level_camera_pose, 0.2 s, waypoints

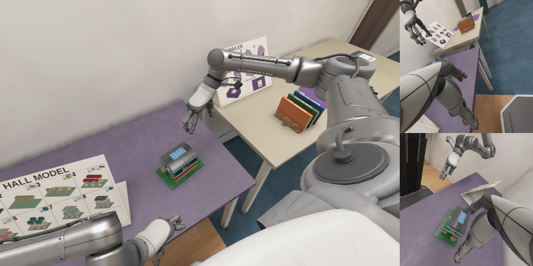R 6 530 517, 0 100 0, -75 0 -66, 104, tips 9 -10 133, 25 108 136, 7 113 135, -11 43 71. L -90 651 122, 10 99 -3, -46 1 -89, 104, tips 9 10 133, 26 -113 135, 7 -112 135, -11 -43 72. Base. Camera 778, 0 75 66, 100 0 0
R501632379500600500425500434104t500500500i500500500m500500500r500500500 L477663280510599497454501411104t500500500i500500500m500500500r500500500 B500500500

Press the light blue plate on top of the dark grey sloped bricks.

done
